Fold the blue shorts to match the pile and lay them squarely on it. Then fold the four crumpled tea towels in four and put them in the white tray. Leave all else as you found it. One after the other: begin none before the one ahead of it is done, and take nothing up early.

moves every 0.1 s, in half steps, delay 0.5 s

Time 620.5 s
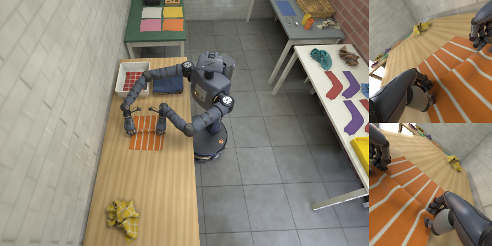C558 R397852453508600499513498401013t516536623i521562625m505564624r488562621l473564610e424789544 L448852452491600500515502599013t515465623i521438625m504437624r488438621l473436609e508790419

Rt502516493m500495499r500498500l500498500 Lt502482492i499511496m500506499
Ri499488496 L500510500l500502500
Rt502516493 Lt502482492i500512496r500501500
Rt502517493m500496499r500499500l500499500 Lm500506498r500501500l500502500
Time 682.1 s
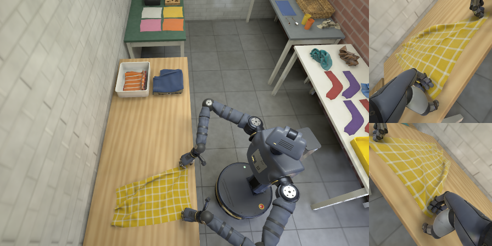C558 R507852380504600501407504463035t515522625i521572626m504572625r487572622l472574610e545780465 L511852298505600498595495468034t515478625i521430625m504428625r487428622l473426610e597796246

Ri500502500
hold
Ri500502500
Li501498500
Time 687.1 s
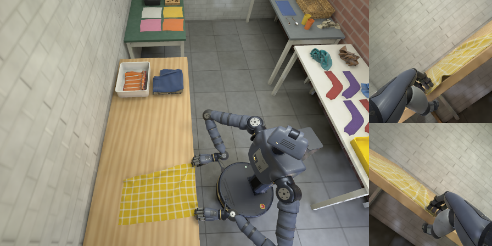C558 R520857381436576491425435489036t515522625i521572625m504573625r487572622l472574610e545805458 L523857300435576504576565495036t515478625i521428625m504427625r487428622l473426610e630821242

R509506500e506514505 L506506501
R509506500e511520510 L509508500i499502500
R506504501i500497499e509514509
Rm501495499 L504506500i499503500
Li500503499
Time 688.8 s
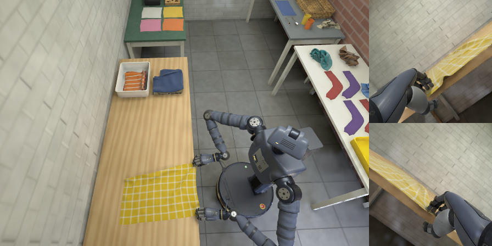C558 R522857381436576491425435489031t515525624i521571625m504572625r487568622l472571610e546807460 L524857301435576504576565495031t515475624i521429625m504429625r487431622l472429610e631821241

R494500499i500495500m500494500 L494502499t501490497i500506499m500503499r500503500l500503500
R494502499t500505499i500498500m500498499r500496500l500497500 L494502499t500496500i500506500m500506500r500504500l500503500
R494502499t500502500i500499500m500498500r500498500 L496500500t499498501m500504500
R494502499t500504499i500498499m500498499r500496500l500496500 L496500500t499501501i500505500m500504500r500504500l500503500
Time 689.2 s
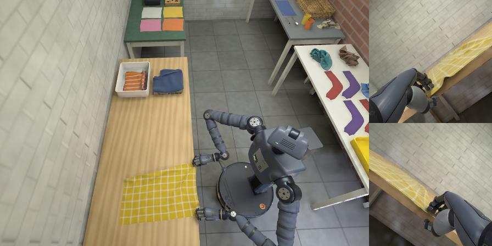C558 R521856381436576491425435489024t515529624i521567625m504568626r487565622l472566609e546807460 L524856301435576504576565495023t515471624i521432625m504432625r487435622l473433610e630821241

R494500499t501512496i500493498m500496499r500497500 Lt499499501i500506500m500505500
R496500500t500504500i500496500m500495500r500496500l500496500 L496502500t500496500i500506500m500505500r500503500l500504500
R496498500 L496500500i500506500m500505500
R497498501i500498501m500496500r500496500l500496500 L496500500t500496499i500504499m500502499r500504500l500505500
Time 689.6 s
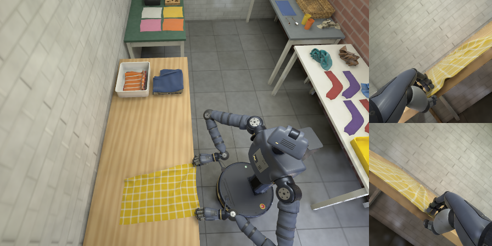C558 R520855381436576491425435489017t515533624i521564625m504565625r487562622l472564609e546807460 L523856301435576504576565495015t516465623i521436625m504435625r487438622l473436610e629821242

R496496500t499501501i500496500m500495500r500495500l501495500 L497500501t501485495i500511496m500505498r500505500l500505500
R498496499t500503500i500495500m500494500r500495500l501495500 L498498499t503475489i499516494m500507497
R500496500t500504500i500495500r500494500l500495500 L500498500t503474488i499516493m500508497
R500496500t500504500i500495500m500494499r500494500l500495500 L498498499t502483492i499511496m500504498
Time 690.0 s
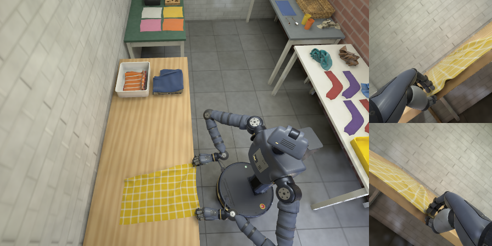C558 R520855381436576491425435489007t516539623i521560625m504561626r487558622l472559609e546806460 L522855301435576504576565495009t515464624i521440626m504440626r487442622l472440610e629820242

Rt500505500i500494500m500493499l500495500 Lt502485493r500501500
R500500500t500506499i500493499 Lt502488495i499509497m501503499l500501500
Rt500507499i500492498m500494499 L498500499t501494498i499506498m500501500
Rt500505499i500495498 Lt501496499i499505498
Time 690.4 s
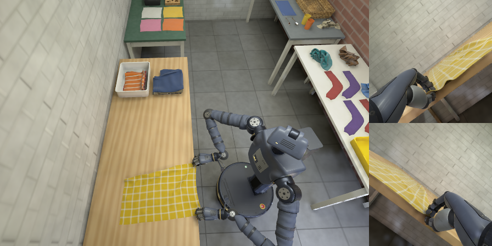C558 R519854381436576491424436489002t515540624i521556626m504557626r487552622l473554609e546806460 L522854301436576504576565495000t515456622i521446625m504444624r487447622l472445610e629820241

Rt501516494i499489496m500495497 Lt501495498m500501500r500501500
Rt503528487i498483493m501492495 Lt501493498i500506498
Rt504535482i497479491m501489494 Lt501492497i500507497m500502499
Rt503528487i497483493m501491496 Lt502491496i500508497m500502499
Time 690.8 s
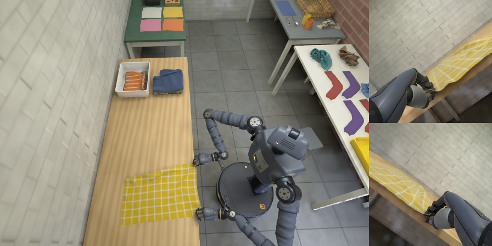C558 R519853381436576491424435489000t515540626i521554627m504553626r487548622l472549609e546805461 L522854301436576504576564495000t515456622i521445625m504444624r487448622l472446610e629820241

Rt503526488m500492496 Lt502490496
Rt502527488m500491496 Lt502489496i499509497m500503499
Rt502528487
Rm501491495 Lt501495498i499506498m500501500
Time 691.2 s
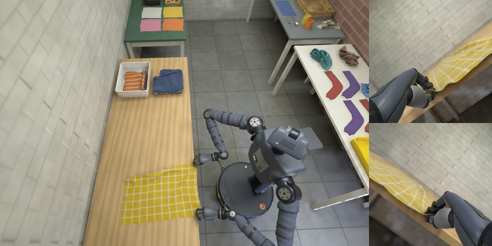C558 R519853381436576491425435489000t515542625i523552626m505552626r487547622l472549609e546805461 L522854301436576504576564495000t515456622i521445625m504444624r487449622l472446610e629820241

Rt502529486i492485493m501490495 Lt501493498i499507498m501502500l500501500
Rt503530486i492484493 Lt501492497i499508497
R497502501t503530485i493482492 L497498501t501490496m500502499
R493496501i497479491 L497492501t502489496i499509497m500503499r500501500l500501499
R488486501501500498500 L496482500t502488495i499510496
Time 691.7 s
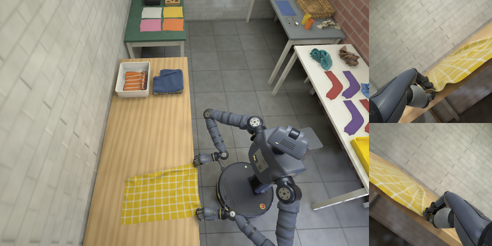C558 R520853381436576491425435489000t516545624i528550625m504552626r487547622l472549609e546805461 L522854301436576504576565495000t515456622i521445625m504444624r487449622l472446610e629820241

R483472498t505527487i497481492 L493468501500498500500t501493498i500507498m500502500
R479466498501498498500t504526488e497470510 L491462500t501494498m500501499
R479464498t504527487e497468510 L487464500499500497500t501493498m500502499
R478466500t503524489i496483493m501491495e498472508 L480466499t501491497i499508497r500501500l500501500
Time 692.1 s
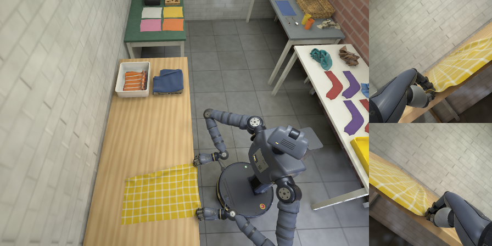C558 R519852381436577491424436489000t514546624i522552626m503552626r487547622l472549609e546805461 L522853301436577504576564495000t515456623i521445626m504445625r487449622l472448609e628820241

R476468499498500499500t502516493i496488495m501493496e500476509 L475468501501500498500t501489496i499509497m500503499
R476472499t502514495i497489496m501494497 L473472500t501489495i499510496
R482478500501500498500 L478478500t501490496i499509497
R488486501 L485486499
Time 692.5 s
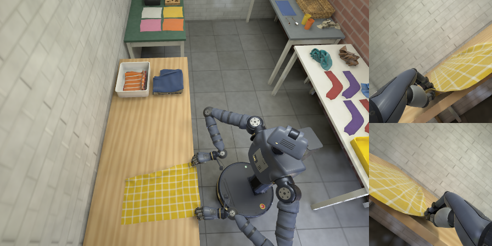C558 R515845381437577491424437488000t514546624i523551626m503552627r487547622l472549609e546800463 L519845301436577503577564495000t515456623i521445626m504445625r487450622l472448609e626817240

R496492500
hold
R500500500
hold
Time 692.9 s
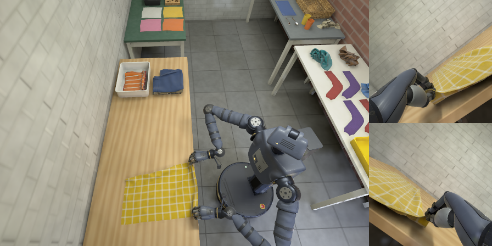C558 R510841380438578491423437488000t514545624i522552626m503552627r487547622l472549609e546795464 L515840300437578504577563496000t515456623i521446626m504445625r487451622l472449609e621815240

hold
R489488499 L489488499499500497500
R478476500499500497500 L478476500e475480501
R464460500500500496500 L464460500500500496500
R456448498501498494500e503458508 L458448499499500493500
R456438498501498494500e504454511 L457438501499498493500
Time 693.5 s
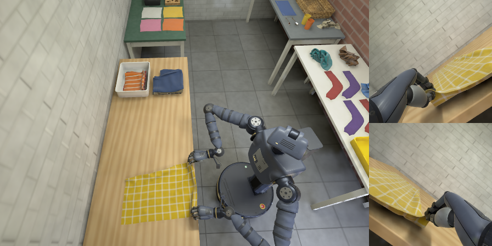C558 R510840380438578491423437488000t514546624i522552626m503552627r487547622l472549609e546795465 L514839300437577504577563496000t515456623i521446626m504446625r487451622l472449609e621814241

R460434500500500496500e504456509 L462436499498498495500e471480504
R465432498500500496500 L469434500500500496500e466464505
R470430498501498494500 L473432500501498494500e465450503
R476430499501498494500 L478428500499498493500t502488495i500510496
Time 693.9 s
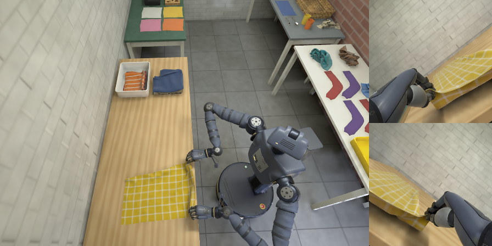C558 R504834380440579491422439488000t514546624i522552626m503552627r487547622l472549609e546789466 L508833300439579503579561496000t515456623i521446626m504446625r487451622l472449609e614809241

R478426500500498496500 L482428500t502489496i500509497
R480426499500498496500e506458501 L485426499500500496500
R484426501501500494500e506458501 L487426498501498494500
R488426501503498495500e507460499 L491424500498498495500
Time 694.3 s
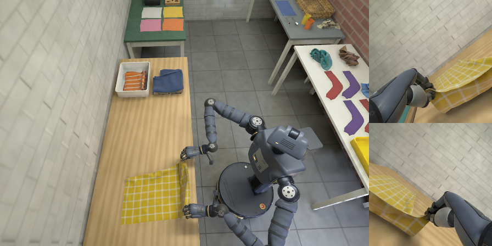C558 R495818380444582491419443487000t514546624i522552626m503552627r487547622l472549609e547780468 L500818300443582503582557497000t515456623i521445626m504446625r487451622l472449609e606801242

R493424501502498496500e508460497 L495424502498498495500
R497424501 L499424502r500501500
R503424499499500497500 L504424500
R505426498 L509426500
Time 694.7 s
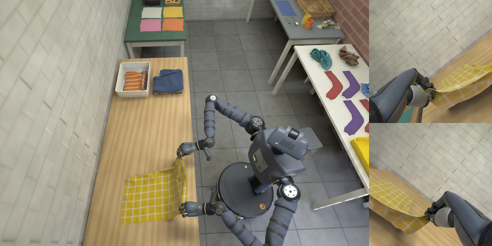C558 R491802380448585490417447486000t514546624i522552626m503552627r487547622l472549609e549772469 L496802300447585502585553497000t515456623i522446626m504445625r487451622l472449609e601792244

R507426499501498498500 L509424500501498498500
R511426501 L511426501
R510426503e512464495 L514426503e496458504
R513426502e512462495 L517426502
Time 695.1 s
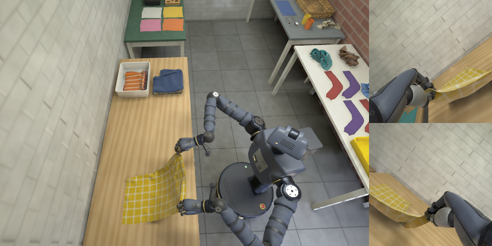C558 R490786380450586490415449485000t514546624i522552626m503552627r487547622l472549609e550764468 L496786300449586501586551497000t515456623i522446626m504445625r487451622l472449609e597784246

R513424500500498500500e511466492 L516426499500498500500
R513426500e509468491 L516426499
R513428502 L515426501
R515428501 L517426502498500499500
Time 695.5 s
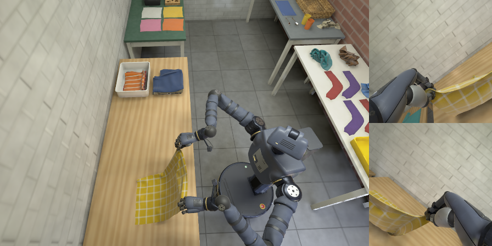C558 R492772380451586490415450484000t514546624i522552626m503552627r487547622l472549609e552757467 L498772300450587501587550498000t515456623i522446626m504445625r487452622l472449609e596776247

R518428500 L518428500
R518426500 L520426501
R520426501e512464484 L520428501
R522428500e515462483 L521428502
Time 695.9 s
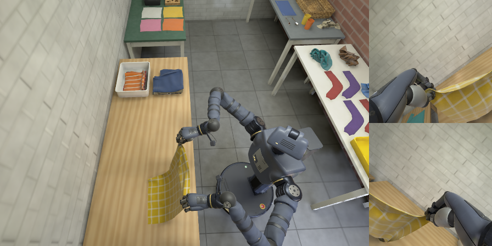C558 R494757380451587490415450483000t514546624i522552626m503552627r487547622l472549609e554750465 L502756300450587501587550499000t515456623i522446626m504445625r487452622l472449609e595767249

R523428503e515464483 L523428503
R524428501e514466480 L524428501
R524432501e514466480 L521432502
R520446501 L518444500
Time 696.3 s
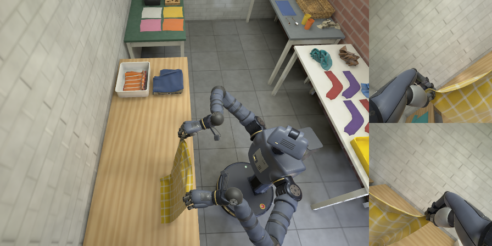C558 R498741380451586490415450483000t514546624i522552626m503552627r487547622l472549609e556744462 L505741300451587500587549499000t515456623i522446626m504445625r487452622l472449609e594759253

R515460501 L515460501
R507478499 L507478499
hold
hold
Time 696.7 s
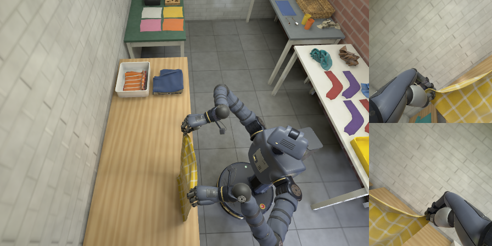C558 R503725380451586490415450483000t514546624i522552626m503552627r487547622l472549609e559736458 L510726301451587500587549499000t515456623i522446626m504445625r487452622l472449609e594750257

L499502502
hold
hold
hold
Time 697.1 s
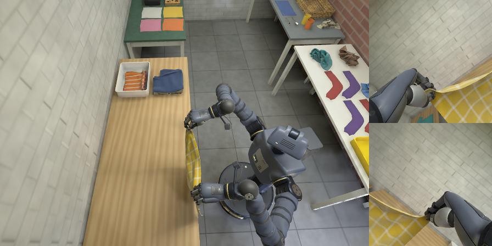C558 R506718380451586490415450483000t514546624i522552626m503552627r487547622l472549609e560734457 L513718301451587500587549499000t515456623i522446626m504445625r487452622l472449609e594747259

hold
hold
hold
hold
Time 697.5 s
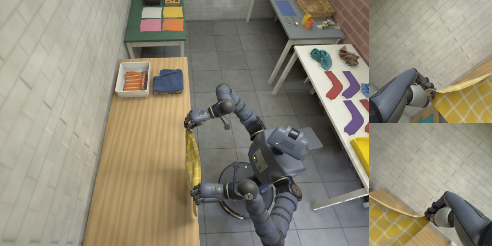C558 R506718380451586490415450483000t514546624i522552626m503552627r487547622l472549609e560734457 L513718301450587500587550499000t515456623i522446626m504445625r487452622l472449609e594747259

hold
hold
hold
hold
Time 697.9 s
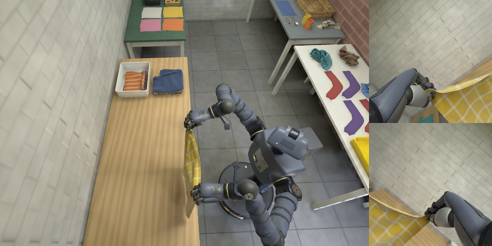C558 R505719380451586490415450483000t514546624i522552626m503552627r487547622l472549609e560734457 L512718301450587500587550499000t515456623i522446626m504445625r487452622l472449609e594747259

hold
hold
hold
hold
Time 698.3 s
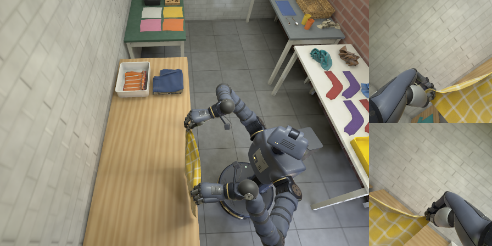C558 R505719380451586490415450483000t514546624i522552626m503552627r487547622l472549609e560734457 L512718301450587500587550499000t515456623i522446626m504445625r487452622l472449609e594747259

hold
hold
hold
hold
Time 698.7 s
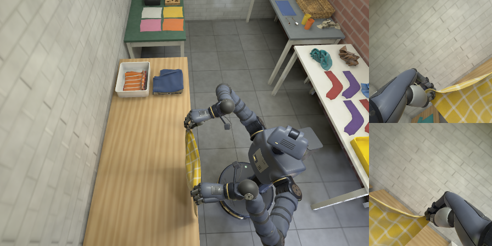C558 R505718380451586490415450483000t514546624i522552626m503552627r487547622l472549609e560734457 L512718301450587500587550499000t515456623i522446626m504445625r487452622l472449609e594747259

hold
hold
hold
hold
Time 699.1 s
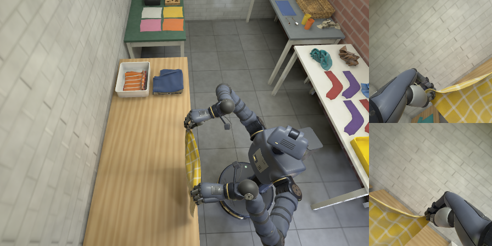C558 R505718380451586490415450483000t514546624i522552626m503552627r487547622l472549609e560734457 L512718301450587500587550499000t515456623i522446626m504445625r487452622l472449609e594747259

hold
hold
hold
hold
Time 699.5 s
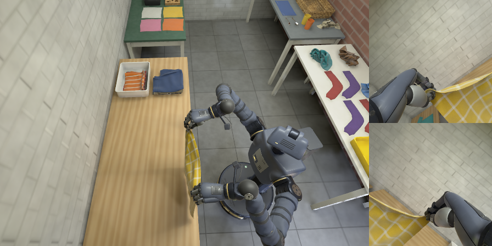C558 R505718380451586490415450483000t514546624i522552626m503552627r487547622l472549609e560734457 L512718301450587500587550499000t515456623i522446626m504445625r487452622l472449609e594747259

hold
hold
hold
hold
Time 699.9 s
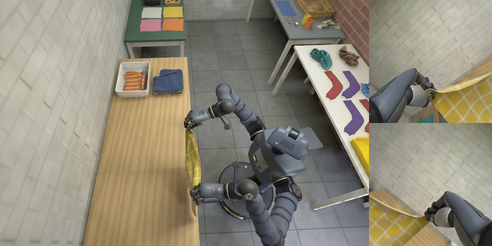C558 R505718380451586490415450483000t514546624i522552626m503552627r487547622l472549609e560734457 L512718301450587500587550499000t515456623i522446626m504445625r487452622l472449609e594747259

hold
hold
hold
R513500497501502498500 L506498496500502500500
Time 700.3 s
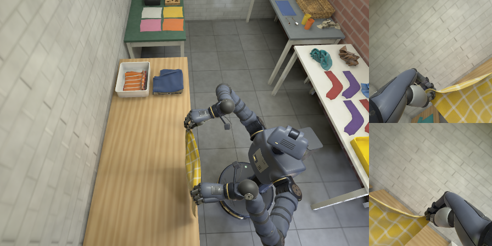C558 R505718380451586490415450483000t514546624i522552626m503552627r487547622l472549609e560734457 L512718301450587500587550499000t515456623i522446626m504445625r487452622l472449609e594747259

R523498494501504498500 L511498492500504500500
R538498486500506500500 L518500487502506501500
R547498481500508500500 L524500483502508501500
R550500480500510500500 L528500480500508500500
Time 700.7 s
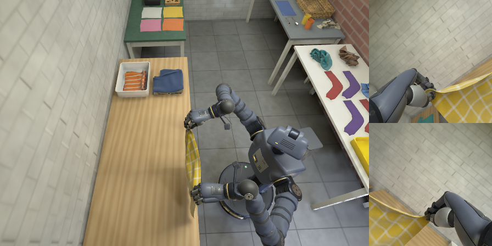C558 R505718380451586490415450483000t514546624i522552626m503552627r487547622l472549609e560734457 L512718301450587500587550499000t515456623i522446626m504445625r487452622l472449609e594747259

R552498481500510500500 L527500482500508500500
R551498483500510500500 L524498483500510500500
R551500483500510500500e520472478 L524498483500510500500
R550500480501510498500e522472478 L524500483500508500500
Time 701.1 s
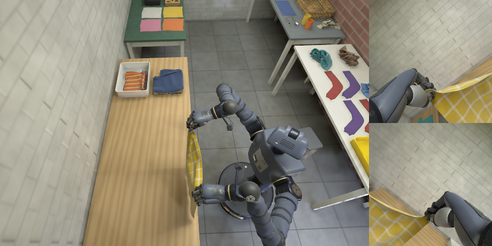C558 R513718378451587492414450487000t514546624i522552626m503552627r487547622l472549609e561731455 L516718299450587503587550495000t515456623i522446626m504445625r487452622l472449609e596749256

R550498480501510498500e529468478 L527500482500508500500
R549498482500508500500e536464482 L527500482501510498500
R551500483500508500500e532468480 L524500483500510500500
R551500483501510498500e525474472 L524500483500508500500
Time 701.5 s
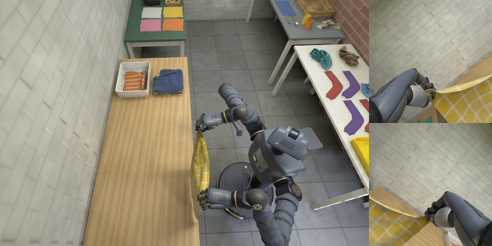C558 R522718375450586495414450492000t514546624i522553626m503552627r487547622l472549609e565726450 L520718295450587505586550490000t515456623i522446626m504445625r487452622l472449609e599751252

R549500482501510498500e524476470 L524500483500508500500
R550498480500510500500e533472474 L524500483500508500500
R552498481500510500500e543468477 L524500483500508500500
R551498483500510500500e540472473 L526500484500510500500
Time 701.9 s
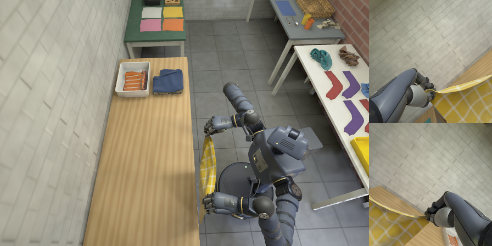C558 R534718371450587499413450499000t514546624i522553626m503552627r487547622l472549609e571719446 L527718291451587509585550484000t515456623i522446626m504445625r487452622l472449609e603754249

R548500484500508500500i498487495e532480471 L526500484500510500500
R538500486501506498500e521486475 L519500485501506498500e519504489
R528500489501506498500 L512498490501504498500
R515500496 L506498496
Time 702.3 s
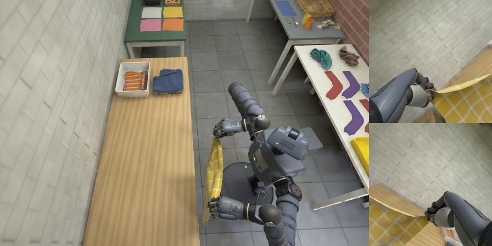C558 R545718367450587503413450505000t514546624i522553626m503552627r487547622l472549609e578713440 L532719288451586512584550479000t515456623i522446626m504445625r487452622l472449609e606756246

hold
hold
hold
hold
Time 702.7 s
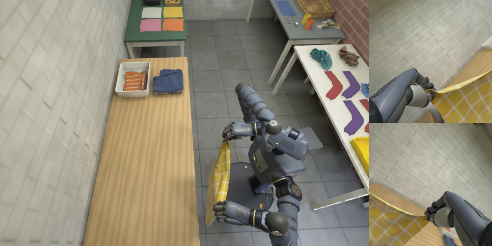C558 R553718364451587505414450509000t514546624i523553627m504552627r487547622l472549609e584709435 L536719285452587515583550475000t515456623i522446626m504445625r487452622l472449609e610757244

hold
B500500502
B499500506
B498500512
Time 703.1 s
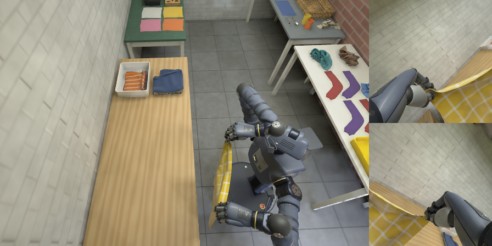C558 R554718364451587506414450510000t514546624i523553627m504552627r487547622l472549609e584709435 L536719285453587515583550474000t515456623i522446626m504445625r487452622l472449609e610757244

B498500518
B498500523
R501500498 L504500497 B497500528
B496500533
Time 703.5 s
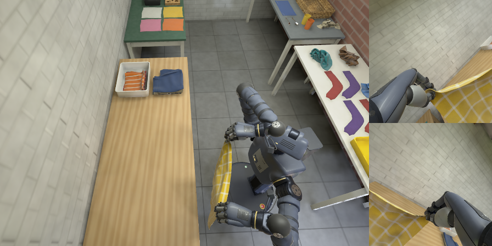C558 R554718363451587506414451510000t514546624i523553627m504552627r487547622l472549609e584709434 L537719284452587515583550475000t515456623i522446626m504445625r487452622l472449609e611757243

B495500538
B494500543
B494500548
B494500552
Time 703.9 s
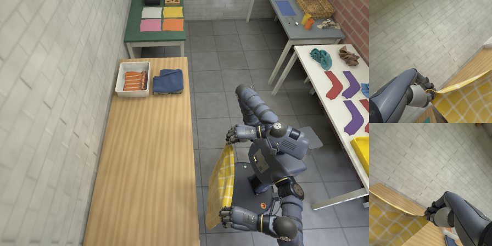C558 R556718359451587503413451505000t514546624i523553626m504552627r487547622l472549609e581709431 L543719279452587512584550479000t515456623i522446626m504445625r487452622l472449609e620757242

R501500498 B493500556
B492500560
L503498499499500502500 B492500564
B492499568
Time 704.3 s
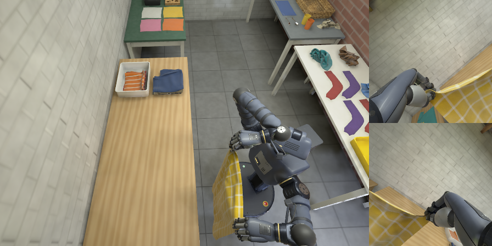C558 R561718347451587496413451493000t514546624i523553626m504552627r487547622l472549609e576709422 L560719266450587506586550491000t515456623i522446626m504445625r487452622l472449609e639757240

B491499572
B491499574
B491499576
R502498501500498500500 B490499579
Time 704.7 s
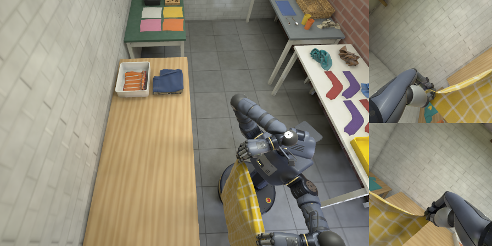C558 R570718333452587488416451478000t514546624i523553626m504553627r487547622l472549609e572709410 L583719253450587497586550506000t515456623i522446626m504445625r487452622l472449609e666757242

B490499581
B490499583
R499500502 B489499585
B489499586
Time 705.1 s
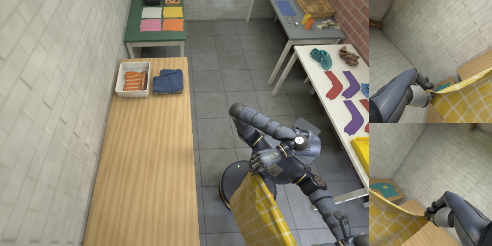C558 R582718320455587479422451462000t514546624i523553626m504553627r487547622l472549609e569709394 L610719244451586487583550523000t515456623i522446626m504445625r487452622l472449609e698757250

B489499586
L501500503 B489499587
B489499588
B490499588
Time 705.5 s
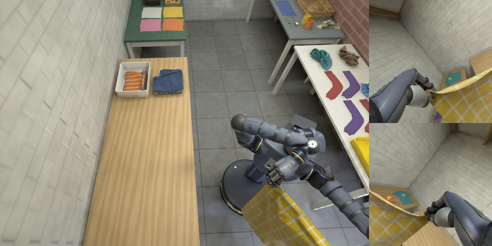C558 R602718307462587468434451444000t514546624i523553626m504553627r487547622l472549609e570709376 L647719240456586475575550542000t515456623i522446626m504445625r487452622l472449609e731757268

B490499587
B490499586
B489499584
B489499583
